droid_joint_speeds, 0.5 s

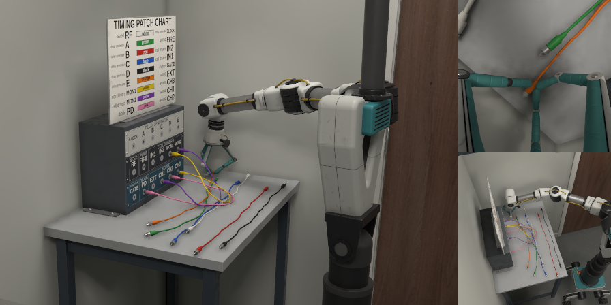R joints 86 38 -102 41 96 -71 -32, 731 -510 -17, 9 -3 -100, 81 58 6, 6, tips 0 -12 166, 5 6 166, -6 7 167. Torso joints 367. Base. Camera -414 1269 656, 50 -83 -26, -85 -52 2

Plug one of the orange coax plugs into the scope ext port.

[0.32, 0.37, -0.11, 0.85, -0.19, -0.15, 0.04, 0.91, 0.000, 0.015, -0.012, -0.019, -0.013, -0.018, 0.018, -0.012, -0.018, 0.001, 0.000, 0.000, 0.000]
